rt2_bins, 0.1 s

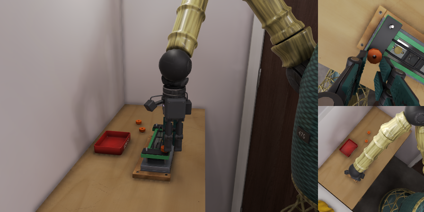R 551 -70 987, 1 0 -100, 4 -100 0, 25. Camera 631 663 1364, -5 -94 -34, -100 5 1

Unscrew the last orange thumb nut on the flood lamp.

0 128 128 128 128 128 121 183
